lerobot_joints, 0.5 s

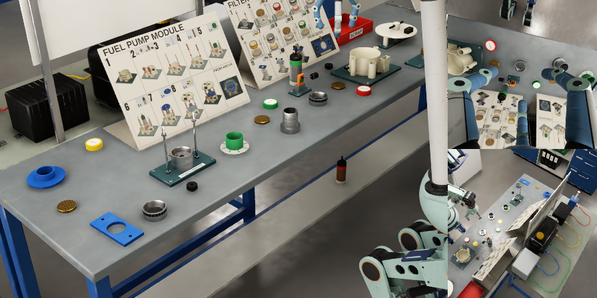R joints -19 -10 96 -3 83 -56, 338 105 259, -1 1 -100, 25 97 1, 80, tips 0 -54 146, 39 22 147, -39 23 147. Torso joints 144. Base. Camera -807 1446 910, 67 -53 -51, -64 -76 -5
{"j1.pos": -19.2, "j2.pos": -10.3, "j3.pos": 96.1, "j4.pos": -3.2, "j5.pos": 83.4, "j6.pos": -56.1, "grip.pos": 56, "thumb_x.pos": 0.0, "thumb_y.pos": -54.2, "thumb_z.pos": 146.5, "index_x.pos": 39.0, "index_y.pos": 22.4, "index_z.pos": 146.6, "middle_x.pos": -39.1, "middle_y.pos": 22.7, "middle_z.pos": 146.6, "t1.pos": 143.8, "forward.pos": 0.0, "left.pos": 0.0, "turn_left.pos": 0.0}

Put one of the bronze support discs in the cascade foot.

{"j1.pos": -3.5, "j2.pos": -3.8, "j3.pos": 97.7, "j4.pos": -0.4, "j5.pos": 74.4, "j6.pos": -59.1, "grip.pos": 43, "thumb_x.pos": 0.0, "thumb_y.pos": -41.0, "thumb_z.pos": 146.5, "index_x.pos": 34.1, "index_y.pos": 20.0, "index_z.pos": 146.7, "middle_x.pos": -34.1, "middle_y.pos": 20.5, "middle_z.pos": 146.7, "t1.pos": 143.8, "forward.pos": 0.0, "left.pos": 0.0, "turn_left.pos": 0.0}
